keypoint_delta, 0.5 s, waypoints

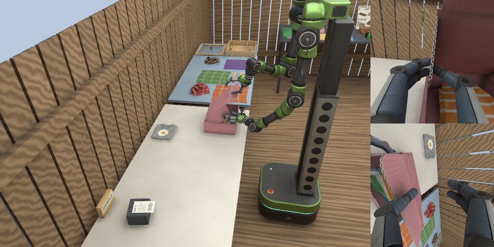R 250 959 1806, -80 56 20, -54 -83 14, 59, tips 0 -38 145, 12 38 146, -12 37 146. L 204 1132 1740, -96 -16 24, 25 -1 97, 0, tips 0 5 141, 12 -10 145, -12 -11 145. Base. Camera 1299, -4 56 82, 100 7 0

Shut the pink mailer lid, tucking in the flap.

R513535498509509497499505499t500499501i500500500m500500500 L499499500500499500500500500t500492496i500508497m500507498 B500500500
